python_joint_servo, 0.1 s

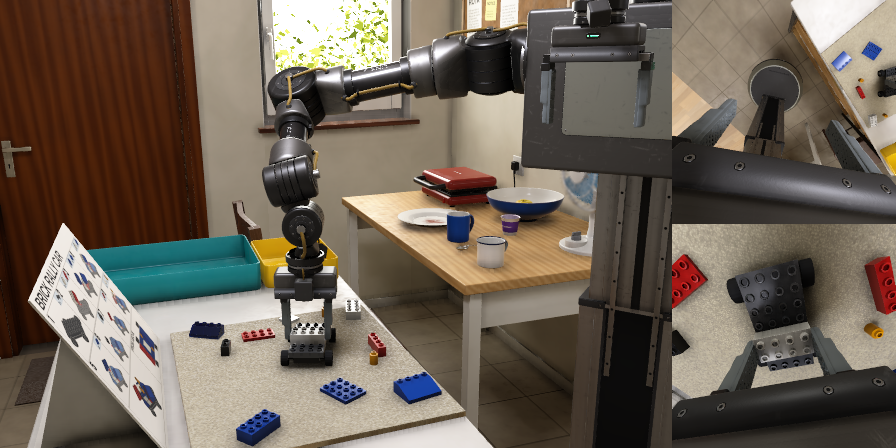R joints 71 68 -107 104 -57 -15 91, 378 -475 61, 1 0 -100, -53 85 0, 62. L joints 139 0 -96 120 -56 38 -140, 314 -13 465, 0 0 -100, 0 -100 0, 110. Torso joints 899. Base. Camera 1257 219 560, -79 -56 -25, -57 82 -3
right.servo_j([1.241, 1.194, -1.870, 1.819, -0.997, -0.257, 1.583])
right.gripper.move(0.062)
left.servo_j([2.427, 0.002, -1.681, 2.103, -0.973, 0.663, -2.450])
left.gripper.move(0.110)
torso.move(0.899)
base.move(0.000, 0.000, 0.000)

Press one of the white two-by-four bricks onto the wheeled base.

right.servo_j([1.241, 1.199, -1.867, 1.836, -1.003, -0.267, 1.593])
right.gripper.move(0.075)
left.servo_j([2.429, 0.005, -1.679, 2.105, -0.973, 0.665, -2.449])
